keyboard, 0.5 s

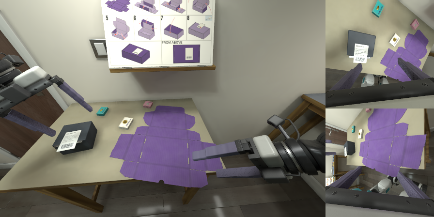R 146 352 143, -70 70 18, 69 72 -8, 128. L -321 274 263, 32 94 11, 79 -33 52, 128. Base. Camera 459, 0 65 76, 100 0 0

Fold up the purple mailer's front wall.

L> d118 f25 e7 l4
